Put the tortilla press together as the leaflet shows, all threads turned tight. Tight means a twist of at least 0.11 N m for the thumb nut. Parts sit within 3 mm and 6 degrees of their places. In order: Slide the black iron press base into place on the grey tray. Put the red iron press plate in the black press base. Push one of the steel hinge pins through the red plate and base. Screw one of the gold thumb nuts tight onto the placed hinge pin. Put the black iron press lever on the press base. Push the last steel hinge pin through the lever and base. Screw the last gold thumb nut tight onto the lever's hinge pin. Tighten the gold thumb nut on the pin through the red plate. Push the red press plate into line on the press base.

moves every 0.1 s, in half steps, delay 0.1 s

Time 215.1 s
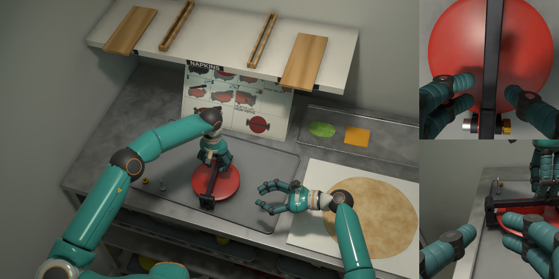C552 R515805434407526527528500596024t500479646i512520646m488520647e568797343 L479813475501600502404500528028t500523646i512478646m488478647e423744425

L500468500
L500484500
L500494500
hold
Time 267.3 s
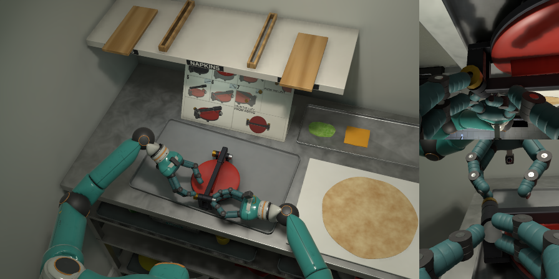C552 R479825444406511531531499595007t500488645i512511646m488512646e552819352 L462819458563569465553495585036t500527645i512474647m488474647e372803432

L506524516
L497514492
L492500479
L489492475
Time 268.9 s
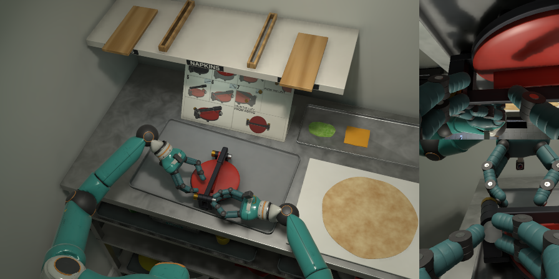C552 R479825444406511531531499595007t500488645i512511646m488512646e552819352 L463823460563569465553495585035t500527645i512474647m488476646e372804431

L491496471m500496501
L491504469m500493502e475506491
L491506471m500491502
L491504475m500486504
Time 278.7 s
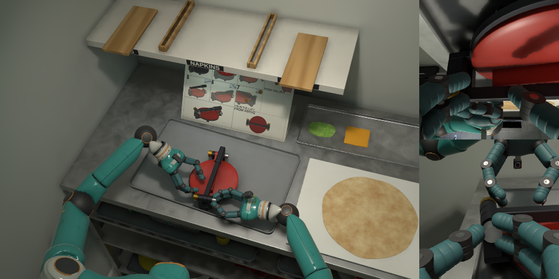C552 R479825444406511531531499595007t500488645i512511646m488512646e552819352 L463823461564569467549496587036t500527645i512474647m488474647e371804431

L491492475
L491496471
L491502469m500492502
L491502473498500502500m500490502
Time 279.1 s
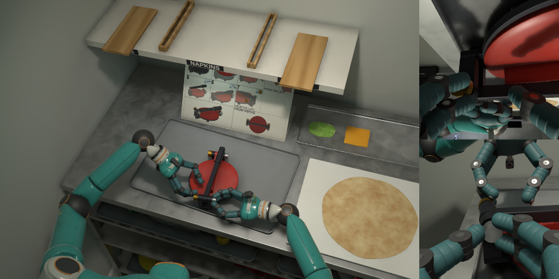C552 R479825444406511531531499595006t500488644i512511646m488512646e552818352 L461822456565569468549495587032t500527645i512474647m488483644e367806429

Rm500485493 L494494481m500485504
L503486506m500484504
L512482535m500496501
L513502545m500502499
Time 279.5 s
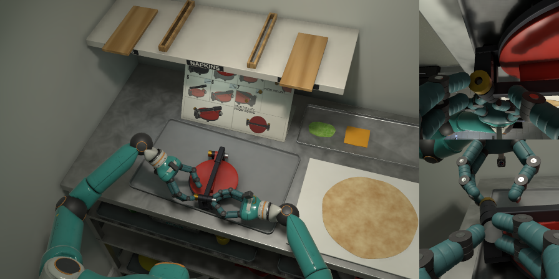C552 R479825444406511531531499595006t500488644i512511646m488512646e552819352 L461820455564569467549496587038t500527645i512474647m488470648e369804430

L510522539m500505499
L504522516
L499512492
L494500479
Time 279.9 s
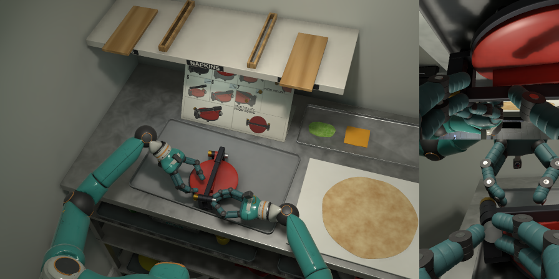C552 R479825444406511531531499595006t500488644i512511646m488512646e552819352 L463823461564569467549496587036t500527645i512474647m488474647e372804431

L491492475
L491498471m500496501
L493506471m500494501
L493502473m500490502
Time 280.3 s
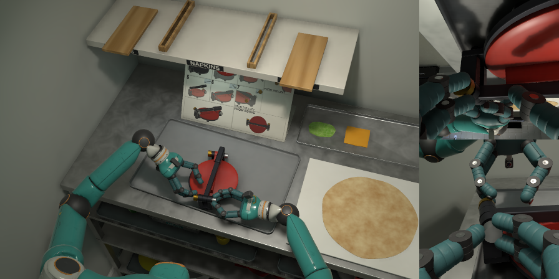C552 R479825444406511531531499595006t500488644i512511646m488512646e552818352 L461822456564569467549496587031t500527645i512474647m488483644e367806429

L494492481m500485504
L501486508m500483505
L510482537m500496501
L515500545m500502500e528480515
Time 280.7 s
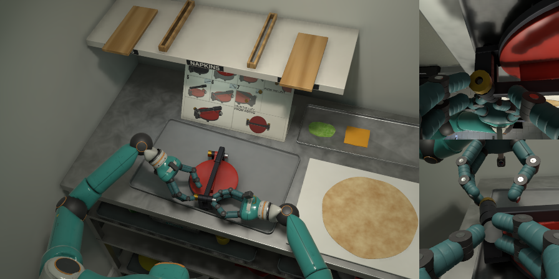C552 R479825444406511531531499595006t500488644i512511646m488512646e552819352 L461820455564569467549496587038t500527645i512474647m488470647e369805430

L512522539
L504524516m500503499
L497512492
L494498481
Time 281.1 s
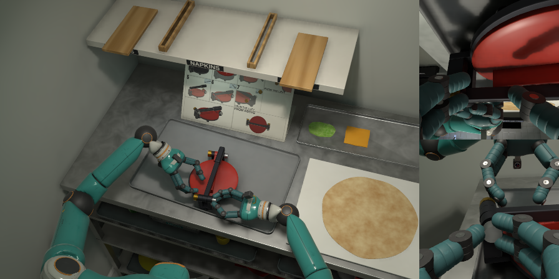C552 R479825444406511531531499595006t500488644i512511646m488512646e552819352 L463823461564569467549496587036t500527645i512474647m488473647e371804431

L493492475
L493498471m500497501
L491506471500500500500m500495502
L491502473m500492503
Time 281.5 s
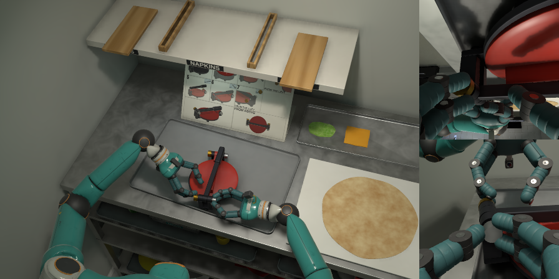C552 R479825444406511531531499595006t500488644i512511646m488512646e552819352 L461822456565569468549496587032t500527645i512474647m488482644e367806429

L494492481m500487504
L503486508m500485504
L510482537m500496501
L513502545m500501499
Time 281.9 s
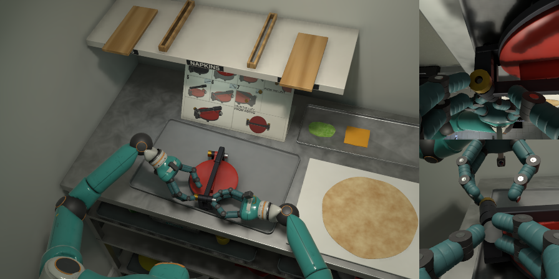C552 R479825444406511531531499595006t500488644i512511646m488512646e552819352 L461820455564569467549496587037t500527645i512474647m488471647e368804430

L512524539m500503499
L504524516
L499514494
L497506490m500501500
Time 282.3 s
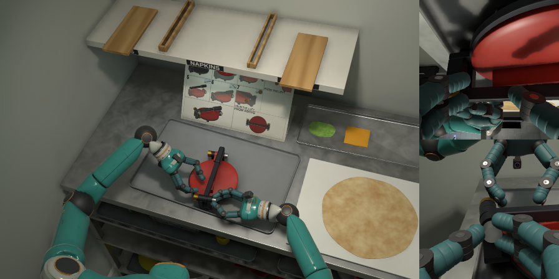C552 R479825444406511531531499595006t500488644i512511646m488512646e552819352 L463823461564569467549496587036t500527645i512474647m488473646e371805431

hold
hold
Lm500497501
hold
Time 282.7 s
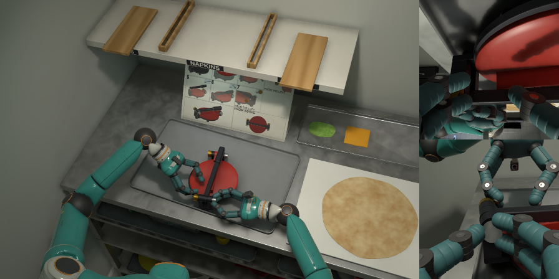C552 R479825444406511531531499595006t500488644i512511646m488512646e552819352 L462823460564569467549496587035t500527645i512474647m488476646e371805431

Lm500496501
L500500498m500495501
L497494488
L494490479m500494502
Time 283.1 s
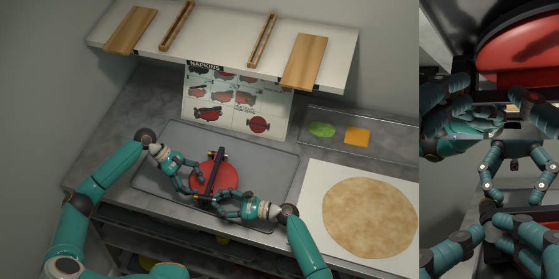C552 R479825444406511531531499595006t500488644i512511646m488512646e552819352 L462823460564569467549496587034t500527645i512474647m488477646e370805430

L493496471m500493502
L493504469m500491502
L491502473m500488503
L494494481m500483504
